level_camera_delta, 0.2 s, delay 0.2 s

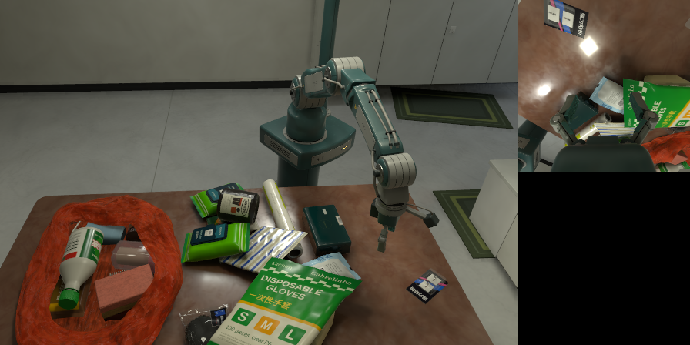R 315 750 730, 7 100 -6, -51 -2 -86, 70. Base. Camera 943, 1 60 80, 100 -1 0

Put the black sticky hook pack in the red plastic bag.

R564501509500465503500
